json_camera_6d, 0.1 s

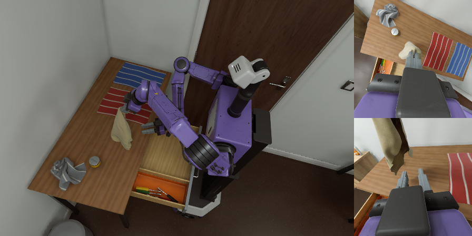R -195 67 1243, -98 18 3, -14 -83 54, 30. L -245 -40 985, -63 34 70, 8 -87 50, 2. Base. Camera 1365, 14 -56 -82
{"right": {"position": [-0.195, 0.067, 1.243], "rotation": [-0.122, -0.531, -0.839, -0.138, -0.828, 0.544], "gripper": 0.030}, "left": {"position": [-0.245, -0.040, 0.985], "rotation": [-0.773, -0.368, -0.517, 0.080, -0.865, 0.495], "gripper": 0.002}, "base": [0.000, 0.000, 0.000]}

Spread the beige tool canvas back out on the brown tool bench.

{"right": {"position": [-0.212, 0.072, 1.235], "rotation": [-0.124, -0.545, -0.829, -0.073, -0.829, 0.555], "gripper": 0.031}, "left": {"position": [-0.245, -0.040, 0.985], "rotation": [-0.773, -0.367, -0.517, 0.080, -0.866, 0.494], "gripper": 0.003}, "base": [0.000, 0.000, 0.000]}
